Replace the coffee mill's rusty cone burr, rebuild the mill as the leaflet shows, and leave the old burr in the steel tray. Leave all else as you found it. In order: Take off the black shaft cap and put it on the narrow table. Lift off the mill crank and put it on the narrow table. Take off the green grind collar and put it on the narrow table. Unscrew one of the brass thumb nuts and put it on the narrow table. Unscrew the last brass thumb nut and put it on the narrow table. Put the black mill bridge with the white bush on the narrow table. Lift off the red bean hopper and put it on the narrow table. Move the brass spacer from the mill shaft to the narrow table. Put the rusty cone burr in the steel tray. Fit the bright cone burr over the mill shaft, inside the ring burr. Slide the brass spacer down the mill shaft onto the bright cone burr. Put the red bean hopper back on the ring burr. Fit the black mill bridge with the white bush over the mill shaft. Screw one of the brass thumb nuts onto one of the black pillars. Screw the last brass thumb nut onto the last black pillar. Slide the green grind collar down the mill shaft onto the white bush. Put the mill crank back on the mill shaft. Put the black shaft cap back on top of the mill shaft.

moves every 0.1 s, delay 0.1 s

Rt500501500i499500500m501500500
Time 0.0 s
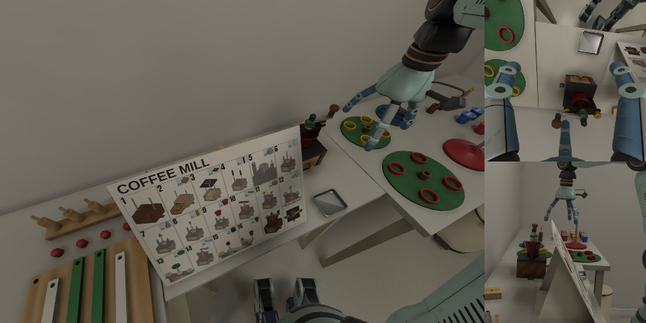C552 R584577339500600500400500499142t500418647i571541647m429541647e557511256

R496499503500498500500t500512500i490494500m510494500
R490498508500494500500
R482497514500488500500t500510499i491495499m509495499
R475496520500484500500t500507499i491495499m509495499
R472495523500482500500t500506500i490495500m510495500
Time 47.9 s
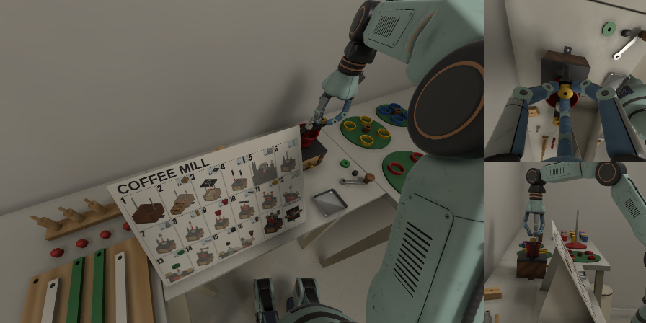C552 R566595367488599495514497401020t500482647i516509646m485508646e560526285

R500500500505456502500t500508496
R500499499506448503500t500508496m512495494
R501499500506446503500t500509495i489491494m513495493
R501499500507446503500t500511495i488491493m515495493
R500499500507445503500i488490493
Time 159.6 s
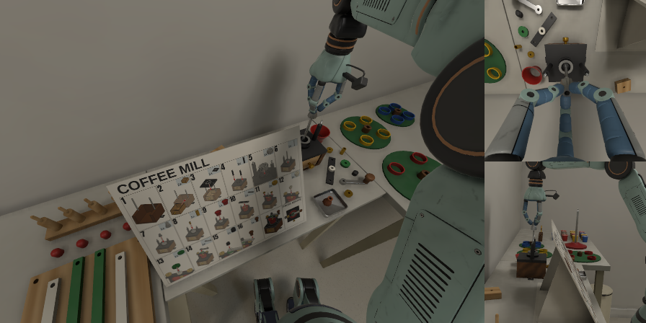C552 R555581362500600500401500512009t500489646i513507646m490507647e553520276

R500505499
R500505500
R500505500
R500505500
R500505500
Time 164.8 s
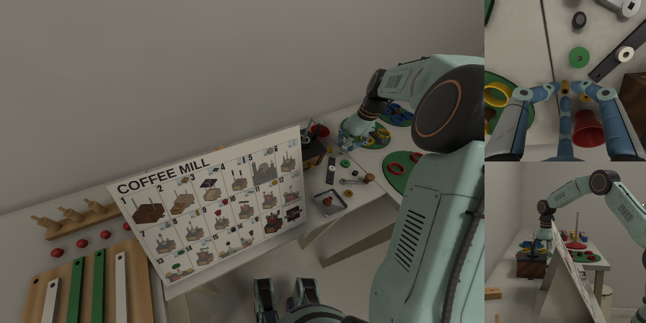C552 R600631368500600500402500519019t500483647i516509647m485509647e571535293

R500505500t500505500i496497500m505497499
Rt500505500i496498500m505497500
Rt500505500i495498500m504497500
Rt500502499i497499499m502499499
Rt500504497i493496496m506496496
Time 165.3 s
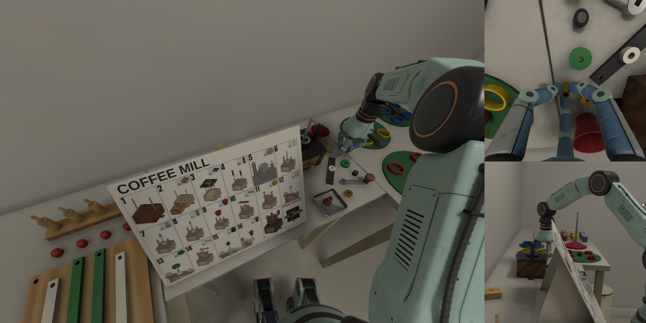C552 R600632368500600500402500519010t500487647i512507647m489507647e572536293

Rt500508495i490493493m510494493
R500499500i489493493m511494493
R500498500i490494494
R500497500
R500495500
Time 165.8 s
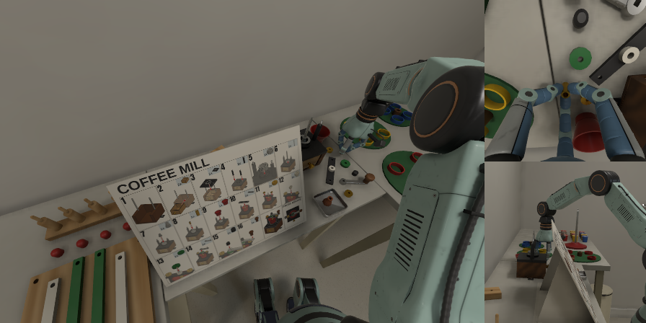C552 R600631368500600500402500519008t500488646i512506646m490506646e572536293

R498483500m509495495
R494470500
R487460499
R480455497500499500500
R475455497
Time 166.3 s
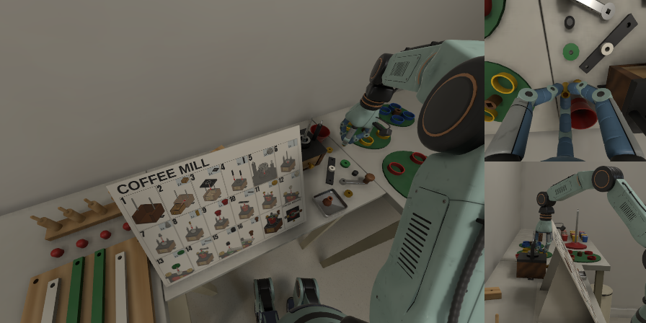C552 R593612367500600500402500518008t500488646i512506646m490506646e568529288

R471457497500499500500
R469459497500498500500
R467460496
R465462496499498500500
R463464496
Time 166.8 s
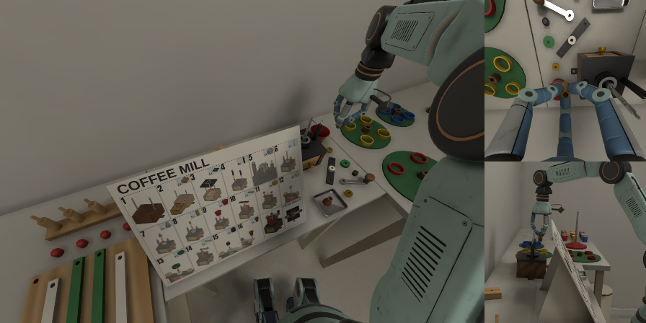C552 R575590365501600500401501515008t500488646i512506646m490506646e560523280

R461466496500498501500
R460470495500498501500
R464481495
R469492496500499500500
R480502498
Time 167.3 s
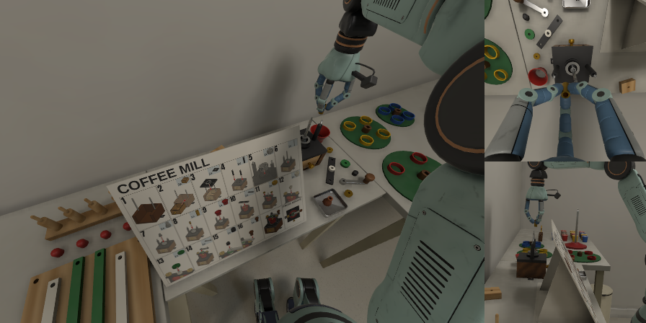C552 R556579362501600500401501513008t500488646i512506646m490506646e554519276

R491508499500499501500
R498507500
R500503500
hold
hold
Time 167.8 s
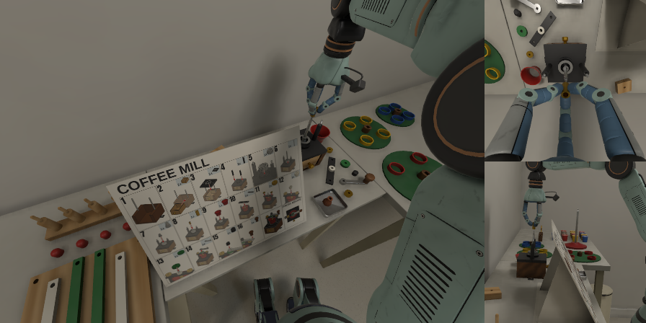C552 R554581362500600500401500512008t500488646i512506646m490506646e553519275

hold
R500501500
R500502500
R499503500
R500505500
R500506499
R500505499
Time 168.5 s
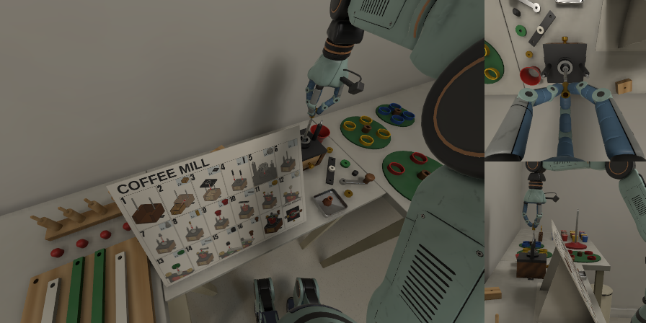C552 R554583362500600500401500512008t500488646i512506646m490506646e553519275

R500504500
R500505500
R500506500
R500505500
R500503500
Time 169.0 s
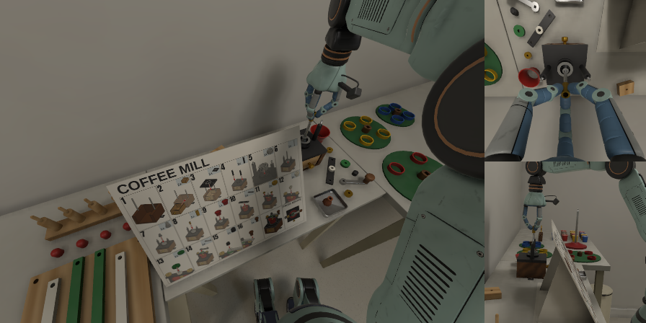C552 R554586362500600500401500512008t500488646i512506646m490506646e553519275

hold
hold
hold
R500512500
R500525500
R500531500
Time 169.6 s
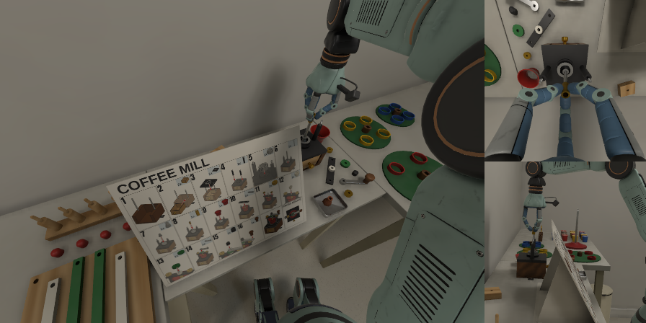C552 R554590362500600500401500512008t500488646i512506646m490506646e553520276

R500531499
R500524499
R500514500
R500507500
hold
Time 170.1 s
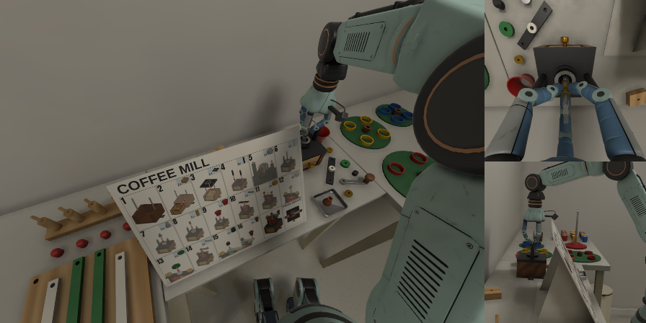C552 R554603362500600500401500512008t500488646i512506646m490506646e553521277

hold
hold
R500500500t500504498i495497497m504497498
Rt500499500i499500500m501500500
Rt500498500i502501500m498501500
R500499500t500496500i503502500m497502500
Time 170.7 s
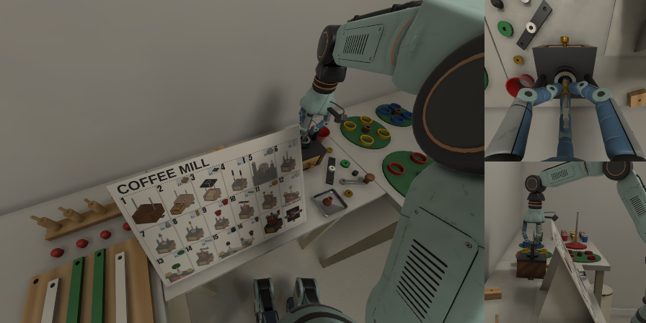C552 R554603362500600500401500512011t500486647i513507647m489506647e553521277

R501489501t500490500i509505500m490506500
R502477502500499500500t500478500i519511500m480511500
R507464507500496500500t500470500i527516500m473516500
R514457514500493500500t500472500i525515500m474515500
R523465524499488500500
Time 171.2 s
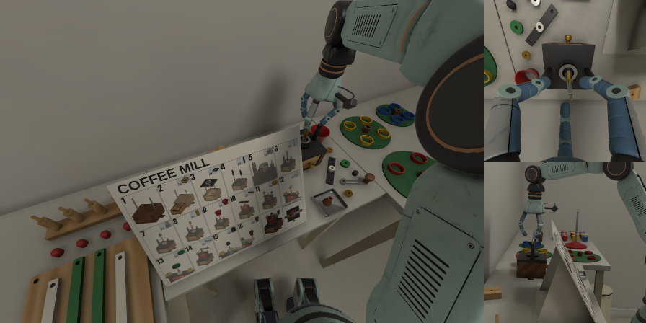C552 R559586367500600500400500504078t500452647i541523647m460523647e554521279

R530478531499484500500
R533500534500482500500t500497500
R533519533501483500500
R528534528501485500500
R523543523500488500500
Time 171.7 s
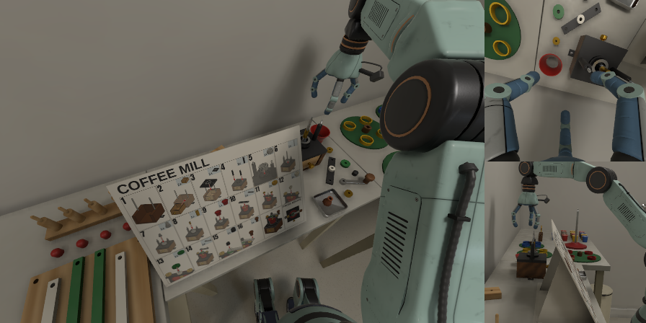C552 R575593383499600500403499474089t500447647i545526647m455526646e561537296

R517549517500491499500
R511552511501494499500
R507548506501496500500
R504542503
R502531501
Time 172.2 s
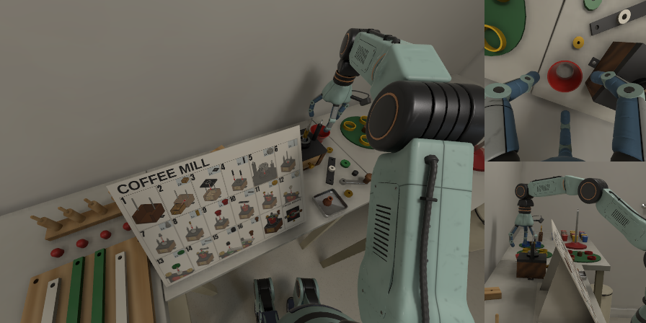C552 R580618387500600500406499466089t500447647i546526647m455526646e564545303

R500518500
R499508500
R500503500
R500501500
hold
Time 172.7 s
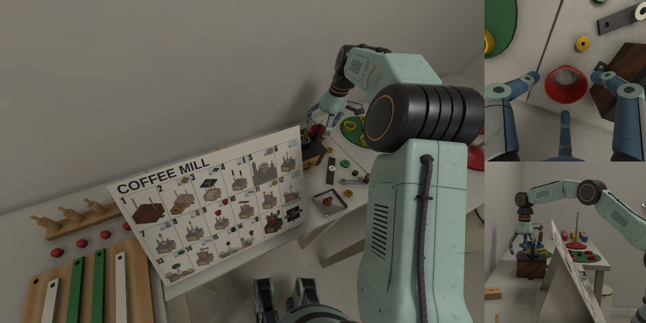C552 R580622387500600500406500466089t500447647i546526647m455526646e564546303

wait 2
R500504500t500505500i496498500m504497500
R500508499
R499510499i496498500m504497500
R499508499t500505500i496497500m504498500
R500506500t500505500i496497500m504498500
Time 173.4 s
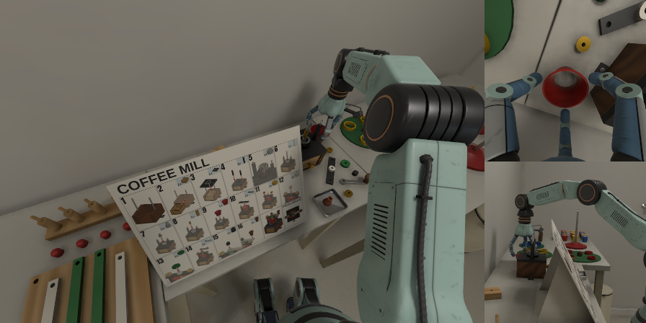C552 R579625387500600500406500466079t500453647i541524647m459523647e564546303

R500505500t500505500i496497500m504498500
Rt500505500i496498500m504498500
Rt500500499i495498500m500501500
Rt500503499i496498499m504498499
Rt500506499i492495499m509495499
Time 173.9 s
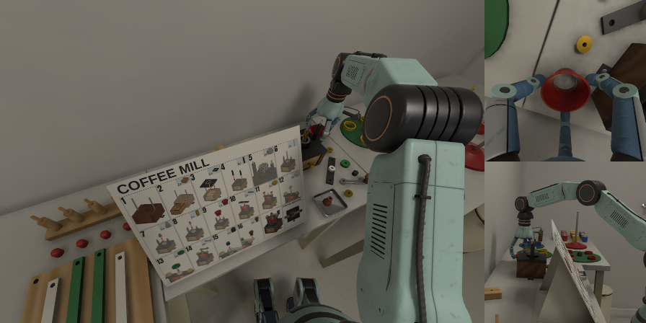C552 R579627387500600500406500466072t500456646i538522647m461523647e564546304

Rt500510498i489494497m513492497
R500498500m512493498
R500495500
R500489500t500508499
R499477499
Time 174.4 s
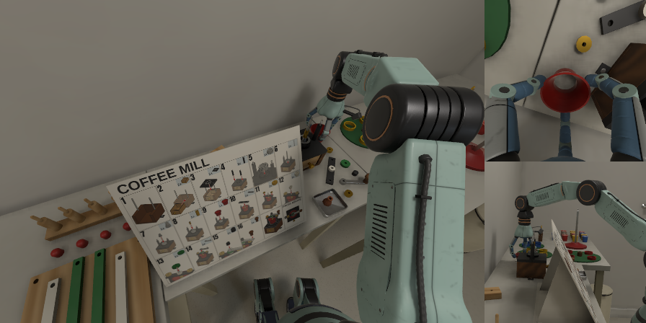C552 R579624387500600500406500466069t500458646i537521646m462522646e564546303

R498463498500501500500
R495454495500503500500
R492451493500504500500
R490450490500505500500
R488452488499507500500
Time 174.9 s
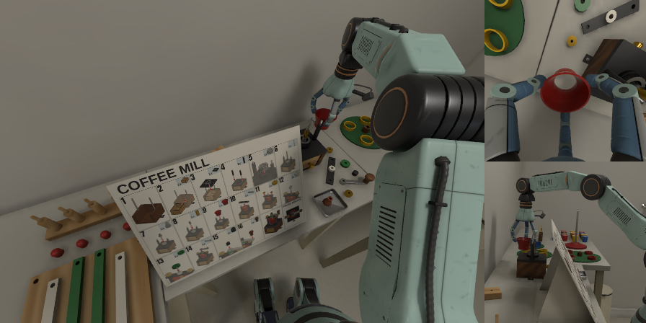C552 R576600384500600500404500471069t500458646i537521646m462522646e562539298

R485452486499508500500
R484455485500508500500
R481456482500510500500
R479460479499512500500
R476468476499513500500
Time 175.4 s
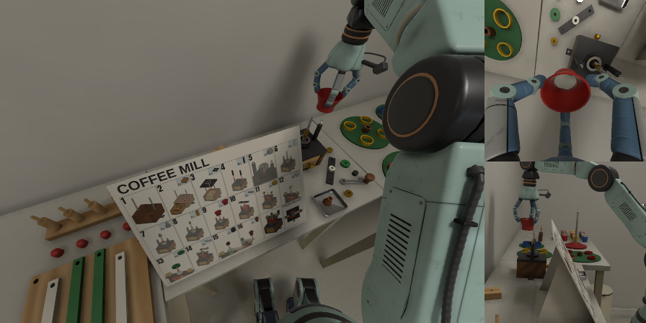C552 R566576374500600500401500490069t500458646i537521646m462522646e558530290

R475481474500513500500
R477503476500512500500
R481524481499510501500
R487540488499507501500
R492547492500504500500
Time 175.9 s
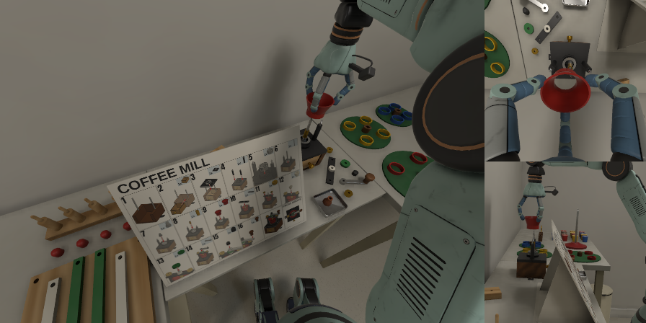C552 R555581363500600500401500510069t500458646i537521646m462522646e554520277

R496544495500502500500
R499537498
R500526500
R500516500
R500507500
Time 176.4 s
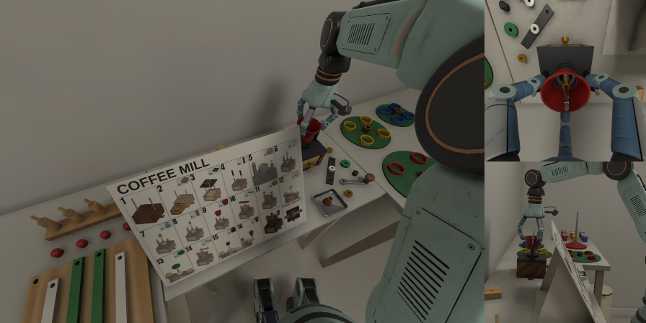C552 R554599362500600500401500512069t500458646i537521646m462522646e553520277

hold
R500500500
hold
R500500500
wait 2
R500500499
R500501499
R500503499
R500505500
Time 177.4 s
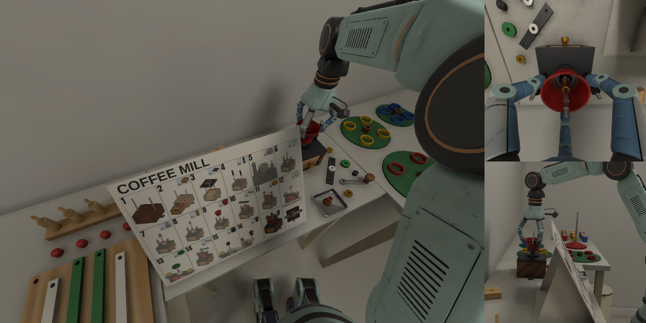C552 R554600362500600500401500512069t500458646i537521646m462522646e553520277

R500505500
R500505500
R500504500
R500504500
R500505500
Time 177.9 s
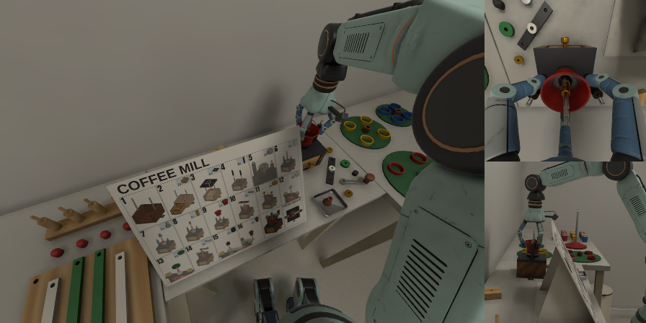C552 R554603362500600500401500512069t500458646i537521646m462522646e553521278

R500505500
hold
hold
hold
Rt500505500i491496500m509494499
Rt500497502i502502503m499500502
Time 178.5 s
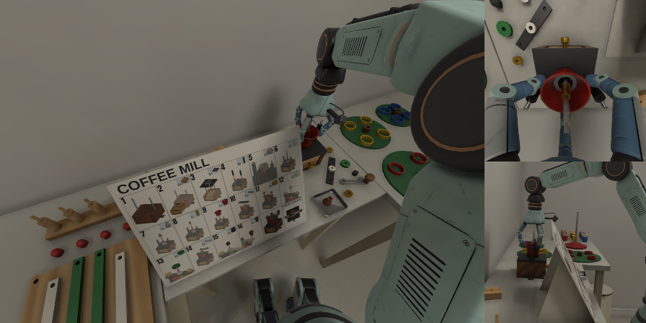C552 R554604362500600500401500512070t500458647i537521647m462521647e553521278

Rt500477504i513508504m483510504
Rt500466501i529517501m474515502
Rt500468498i530517498m472517498
Rt500483497m481511496
Rt500492498i509505497
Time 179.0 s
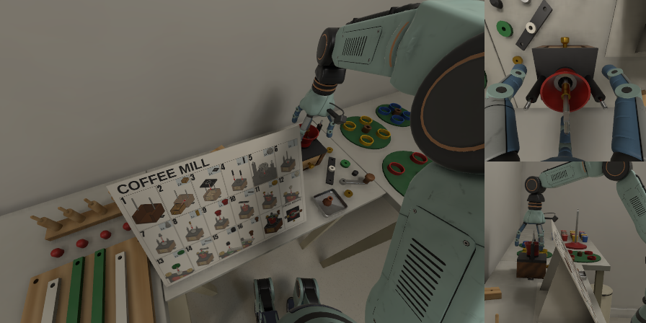C552 R554604362500600500401500512140t500421648i568539648m433539648e553521278

hold
Rt500496499
Rt500498499
R500494500t500513500i490494500m510494500
R500482500t500513500
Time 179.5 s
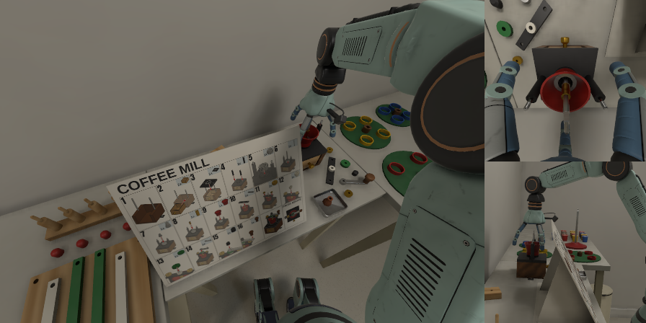C552 R554603362500600500401500512142t500420647i568539647m432539647e553521278

R503469498500501500500t500511499i491495499m509495499
R508459496500503500500t500507499i492495499m509495499
R518461491500505500500t500506500i491495500m510495500
R530471485500507500500t500506500i490494500m511494500
R536491482500509500500t500506500i490494500m511494500
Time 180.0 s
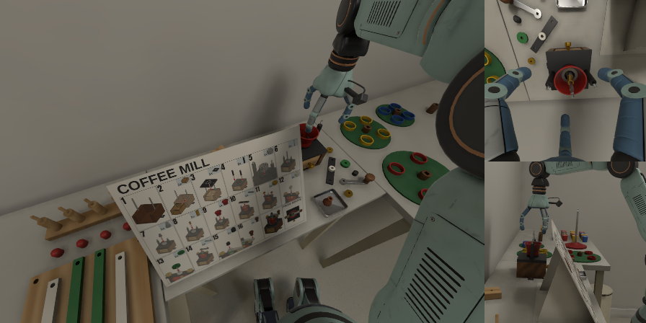C552 R564584357500600501402500521103t500437647i551529647m450529647e555517271

R538512481500510500500t500507500i490494500m510494500
R534529483499509500500t500508500i490494500m510494500
R528540485499507499500t500508500i490494497m510494495
R520545489500505499500t500509500i490494493m510494492
R515548492500504499500t500509500i490494489m512493487
